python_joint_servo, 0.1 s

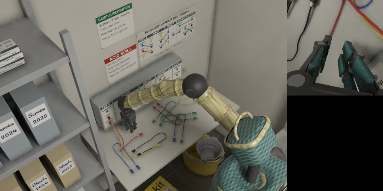R joints 136 -13 16 83 -7 -52 106, 814 43 100, 0 -6 -100, 99 16 -1, 25. Torso joints 577. Base. Camera -166 687 1539, 56 -44 -71, -67 -74 -7
arm.servo_j([2.375, -0.229, 0.286, 1.455, -0.118, -0.916, 1.850])
arm.gripper.move(0.025)
torso.move(0.577)
base.move(0.000, 0.000, 0.000)

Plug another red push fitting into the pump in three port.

arm.servo_j([2.388, -0.241, 0.256, 1.489, -0.070, -0.896, 1.974])
